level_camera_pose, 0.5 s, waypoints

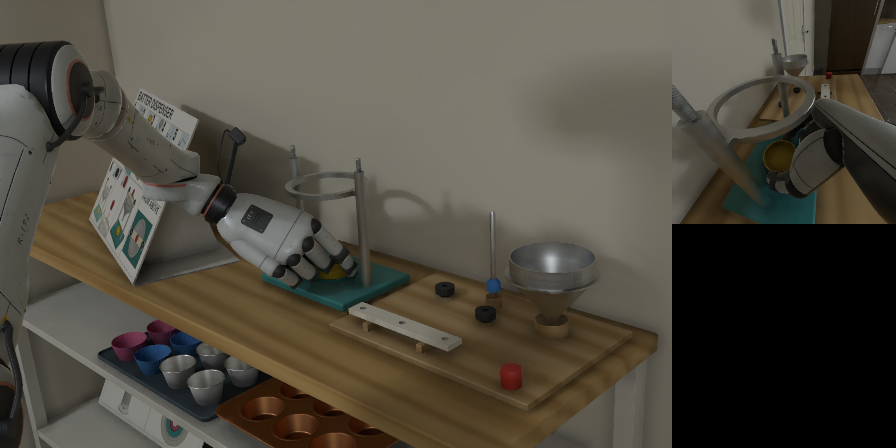R -47 502 1255, 50 74 46, 68 0 -74, 42, tips 21 23 176, 21 108 178, 9 64 89, -14 61 80, -31 59 72. Camera 539, -2 33 94, 100 8 0
R488626564550574546568500426042t500500500i500500500m500500500r500500500l500500500

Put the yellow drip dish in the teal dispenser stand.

R486624562550574546568501426049t500495500i500507500m500499504r500499502l500499502
